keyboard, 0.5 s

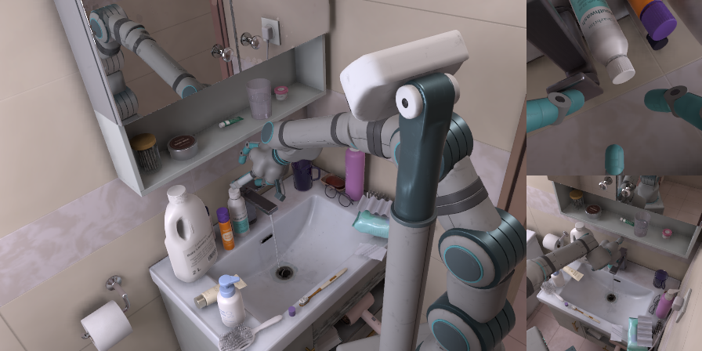R -133 794 1088, -60 64 47, -75 -66 -5, 71, tips 0 -46 179, 40 23 179, -39 23 179. Camera 1025, -6 59 80, 99 10 0

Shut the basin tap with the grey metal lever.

> a2 f26 w2
